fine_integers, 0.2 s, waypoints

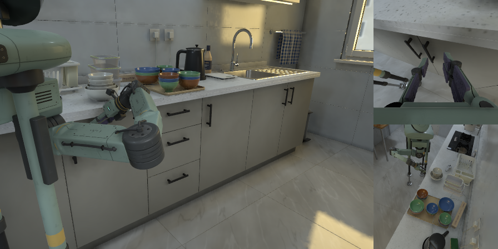R 512 42 790, -4 80 -60, 98 -9 -19, 34. Base. Camera -275 -690 1150, 87 36 -34, 39 -92 2
51249,4182,78966,-17747,-14695,-6890,3437,0,0,0

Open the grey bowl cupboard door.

51085,5703,75566,-16914,-15118,-6806,3437,-2,0,0
